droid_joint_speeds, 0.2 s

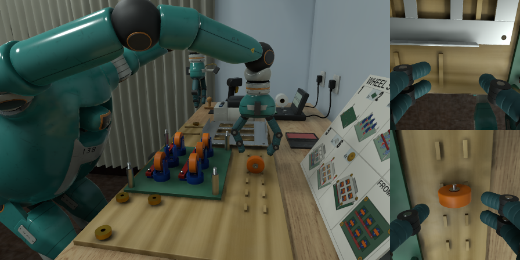R joints 140 29 -117 57 130 -73 45, 628 -15 835, 0 0 -100, 100 0 0, 57, tips 0 -38 145, 12 37 147, -12 36 146. L joints 139 96 -94 126 -70 87 -34, 414 271 907, 1 -1 -100, -2 -100 1, 53, tips 0 36 146, 12 -35 147, -12 -35 147. Torso joints 334. Base. Camera 614 -671 1083, -22 93 -29, 98 22 -4

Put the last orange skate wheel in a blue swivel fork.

[-0.13, -0.03, 0.00, 0.03, -0.08, 0.13, 0.04, 0.55, 0.000, 0.000, 0.000, 0.000, 0.000, 0.000, 0.000, 0.000, 0.000, 0.00, 0.00, 0.00, 0.00, 0.00, 0.00, 0.00, 0.57, 0.000, 0.000, 0.000, 0.000, 0.000, 0.000, 0.000, 0.000, 0.000, 0.000, 0.000, 0.000, 0.00]
